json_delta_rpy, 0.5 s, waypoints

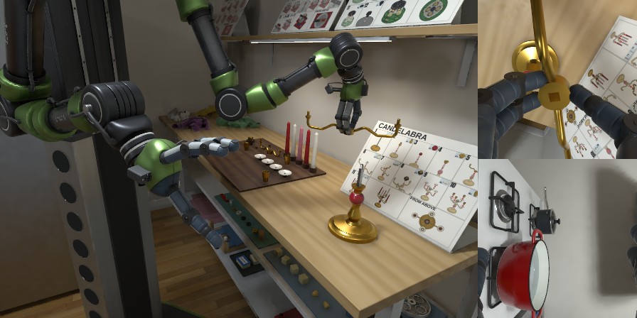R 437 -285 342, 97 -18 -14, 14 -2 99, 126, tips 0 -75 146, 12 74 147, -12 74 147. L 551 350 295, 2 -2 -100, 36 93 -2, 20, tips 0 18 144, 12 -17 145, -12 -20 146. Base. Camera 612 -606 535, -38 85 -36, 91 41 0

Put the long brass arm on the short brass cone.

{"right": {"position": {"x": -0.2, "y": 0.1, "z": 0.1}, "rotation": {"roll": 0.0, "pitch": -0.1, "yaw": 0.0}, "thumb": {"thumb_x": 0.0, "thumb_y": 0.1, "thumb_z": 0.0}, "index": {"index_x": 0.0, "index_y": -0.1, "index_z": 0.1}, "middle": {"middle_x": 0.0, "middle_y": -0.1, "middle_z": 0.0}}, "left": {"position": {"x": 33.5, "y": -66.0, "z": 31.8}, "rotation": {"roll": -0.4, "pitch": -0.2, "yaw": -24.3}, "grip": 0.04, "thumb": {"thumb_x": 0.0, "thumb_y": -20.3, "thumb_z": -8.8}, "index": {"index_x": 0.0, "index_y": 14.1, "index_z": -5.7}, "middle": {"middle_x": 0.0, "middle_y": 22.2, "middle_z": -9.3}}}
